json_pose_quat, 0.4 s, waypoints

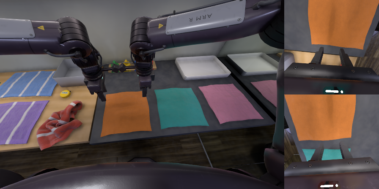R 464 -6 123, 0 0 -100, 99 13 0, 46. L 437 188 124, 0 0 -100, -99 -14 0, 46. Base. Head 0 52. Camera 126 1 524, 61 0 -79, 0 -100 0
{"right": {"position": [0.464, -0.006, 0.123], "rotation": [0.002, 0.658, 0.753, 0.000], "gripper": 0.046}, "left": {"position": [0.437, 0.188, 0.124], "rotation": [0.000, -0.753, 0.658, -0.003], "gripper": 0.046}, "base": [0.000, 0.000, 0.000], "head": [0.001, 0.909]}

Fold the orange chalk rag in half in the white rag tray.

{"right": {"position": [0.466, -0.006, 0.122], "rotation": [0.000, 0.658, 0.753, -0.001]}, "left": {"position": [0.440, 0.188, 0.122], "rotation": [-0.001, -0.753, 0.658, -0.002]}, "base": [-0.030, 0.004, -0.014], "head": [-0.001, 0.908]}
